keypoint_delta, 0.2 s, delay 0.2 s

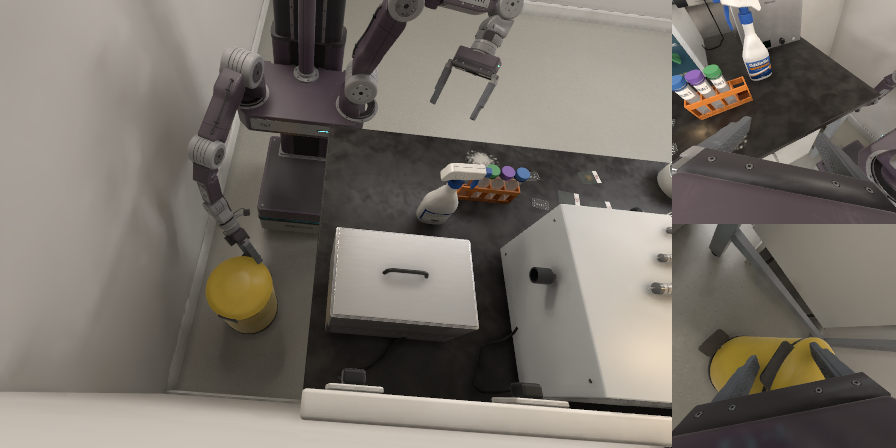R -215 1360 495, 50 71 -50, 51 -71 -48, 86. L 383 713 711, -34 68 -65, -75 22 62, 110. Camera 1716, 7 90 43, 100 -8 0

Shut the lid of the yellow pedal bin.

R489483515487516511511483488 L500500500
